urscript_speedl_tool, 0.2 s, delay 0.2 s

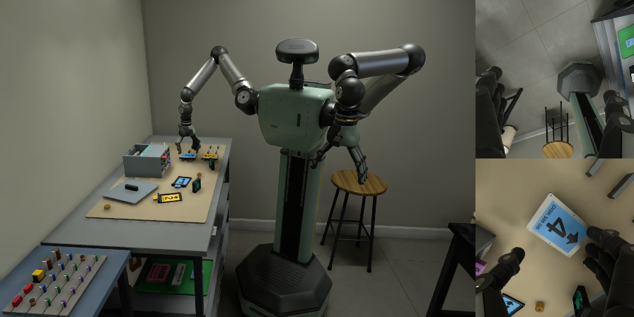R -273 640 1654, 0 100 0, 78 0 62, 80, tips 0 -50 145, 23 49 147, 0 48 147, -23 48 147. L 309 387 851, 0 100 0, -84 0 55, 126, tips 0 76 145, 23 -74 147, 0 -74 147, -23 -74 147. Base. Camera 718, 1 39 92, 100 -2 0

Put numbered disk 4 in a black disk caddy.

speedl(in_tool([0.007, 0.040, 0.021, 0.04, -0.01, -1.47]), a=5) # right
rq_move(92) # right
set_thumb([0.000, 0.000, 0.000]) # right
set_index([0.000, 0.000, 0.000]) # right
set_middle([0.000, 0.000, 0.000]) # right
set_ring([0.000, 0.000, 0.000]) # right
speedl(in_tool([0.000, 0.000, 0.000, 0.00, 0.00, 0.00]), a=5) # left
rq_move(0) # left
set_thumb([0.000, 0.000, 0.000]) # left
set_index([0.000, 0.000, 0.000]) # left
set_middle([0.000, 0.000, 0.000]) # left
set_ring([0.000, 0.000, 0.000]) # left
set_base([0.000, 0.000, 0.00])
